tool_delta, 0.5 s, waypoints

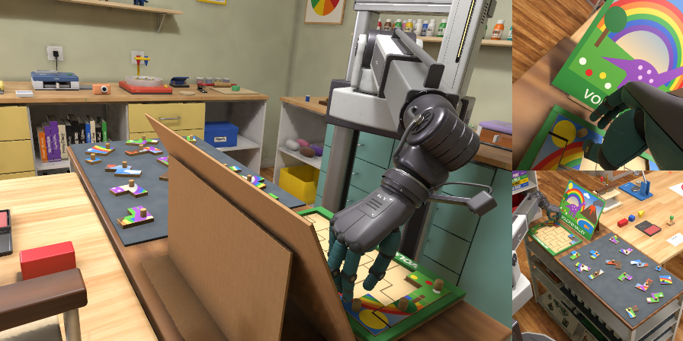R 170 308 413, 2 100 2, -91 2 -41, 26, tips 15 28 122, 24 70 123, 6 68 123, -9 32 78, -18 32 70. Base. Camera 360, 3 34 94, 100 -9 0

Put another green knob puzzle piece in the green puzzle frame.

R354528476501501528499t500501500i500497500m500500500r500500499l500500500 B500500500
